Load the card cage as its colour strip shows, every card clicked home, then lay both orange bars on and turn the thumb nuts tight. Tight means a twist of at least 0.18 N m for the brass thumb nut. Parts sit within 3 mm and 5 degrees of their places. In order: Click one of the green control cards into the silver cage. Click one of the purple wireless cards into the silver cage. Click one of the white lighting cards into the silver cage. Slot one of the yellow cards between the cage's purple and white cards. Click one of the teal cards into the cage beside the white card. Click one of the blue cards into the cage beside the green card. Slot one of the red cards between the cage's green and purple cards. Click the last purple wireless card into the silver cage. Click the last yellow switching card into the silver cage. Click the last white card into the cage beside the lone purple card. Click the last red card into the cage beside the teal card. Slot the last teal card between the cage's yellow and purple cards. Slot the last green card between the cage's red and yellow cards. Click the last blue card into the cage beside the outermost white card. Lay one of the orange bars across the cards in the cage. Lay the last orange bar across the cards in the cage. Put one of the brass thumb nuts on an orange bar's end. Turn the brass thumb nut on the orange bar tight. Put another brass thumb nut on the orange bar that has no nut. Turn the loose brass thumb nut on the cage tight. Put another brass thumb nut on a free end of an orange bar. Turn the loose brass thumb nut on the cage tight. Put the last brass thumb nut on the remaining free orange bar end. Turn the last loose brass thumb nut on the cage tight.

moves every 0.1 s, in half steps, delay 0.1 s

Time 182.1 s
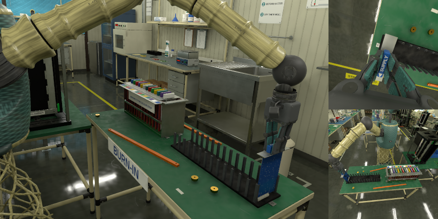C518 R588587428499600499446500584013e492469470

hold
R498498501
R498488501
R498474501
R498454501
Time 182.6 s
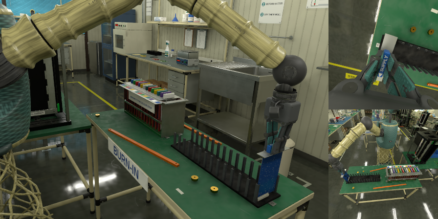C518 R588587428499600499446500584012e492468470

R498440501
R498430501
R496422501
R493406505498496501500
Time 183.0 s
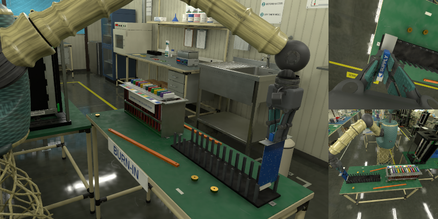C518 R588575428499600499446500584012e488463470

R491388514498490501500
R478380537498476501500
R463388558500460500500
R451404582499442498500
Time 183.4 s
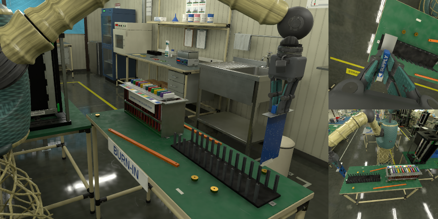C518 R586553432499600499439501579012e480452471

R441424596498432501500
R437444607498424501500
R435460612499420503500
R433472613499420503500
